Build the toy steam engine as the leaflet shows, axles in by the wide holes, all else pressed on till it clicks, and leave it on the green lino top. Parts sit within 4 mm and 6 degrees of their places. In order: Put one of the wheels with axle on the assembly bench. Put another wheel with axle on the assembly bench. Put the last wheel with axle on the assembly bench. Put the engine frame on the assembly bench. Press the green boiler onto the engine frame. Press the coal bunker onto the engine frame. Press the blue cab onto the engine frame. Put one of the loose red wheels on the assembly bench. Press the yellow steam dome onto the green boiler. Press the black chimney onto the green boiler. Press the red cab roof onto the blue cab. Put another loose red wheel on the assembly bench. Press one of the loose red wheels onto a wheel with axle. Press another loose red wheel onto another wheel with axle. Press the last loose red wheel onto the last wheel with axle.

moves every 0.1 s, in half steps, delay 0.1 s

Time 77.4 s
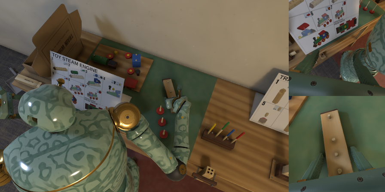C563 R534779392487578562598501519065e529737287 L365729355567571523533500406084e291706282

hold
hold
R498478501500496500500e507494502
R494456502500488500500e518482502
R477442513500480500500
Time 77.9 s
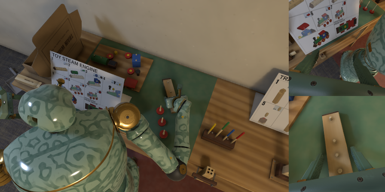C563 R534776392486578561598501521065e529736287 L365729355567571523533500406084e291706282

R455438528500476500500
R430458541500474500500
R415480553500474500496
R409492558500474500500
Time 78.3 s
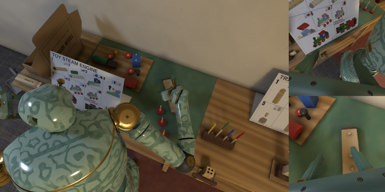C563 R522766399476578558592500539065e538732294 L365729355567571523533500406084e291706282

R409494558500474500500
R408496556501476502500
R408496556501476502500
R408496556502476499500
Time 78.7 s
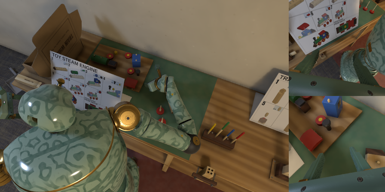C563 R502765412465578552583501555061e545733313 L365729355567571523533500406084e291706282

R406496557502476499500
R407496559501476502500
R409494558501474502500
R411494553501476502500
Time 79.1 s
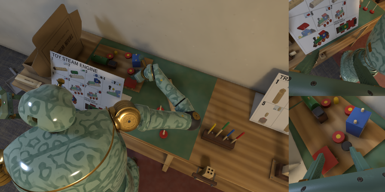C563 R481764425456578544572501570061e548731339 L365729355567571523533500406084e291706282

R412494550501478502500e481466610
R422496549501478502500e469482595
R430496548503480501500e456514576
R428494546503480501500e441538569
